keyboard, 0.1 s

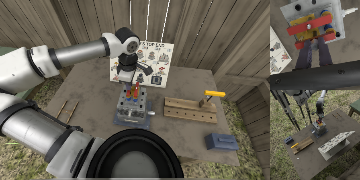R -26 433 339, 0 100 0, -24 0 -97, 14. Base. Head 0 54. Camera 695, 0 81 59, 100 0 0

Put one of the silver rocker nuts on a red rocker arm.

> e12 x14
